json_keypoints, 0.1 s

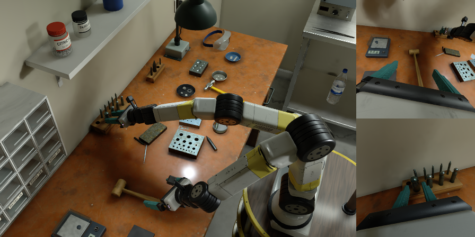R 955 28 74, 86 -5 -51, -6 -100 0, 39. L 533 357 187, 72 -19 -67, -26 -97 0, 110. Camera 173 978 1338, 29 -62 -73, -91 -42 0
{"right": {"points": [851.7, 34.1, 135.0, 956.4, 57.6, 73.7, 952.8, -1.7, 73.7]}, "left": {"points": [446.9, 379.7, 267.4, 516.6, 294.1, 187.3, 549.8, 419.6, 187.2]}}

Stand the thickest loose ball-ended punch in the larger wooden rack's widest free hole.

{"right": {"points": [828.4, 35.3, 165.6, 932.8, 66.5, 103.0, 928.3, -7.8, 102.8]}, "left": {"points": [447.0, 379.8, 267.5, 516.7, 294.1, 187.4, 549.8, 419.7, 187.1]}}
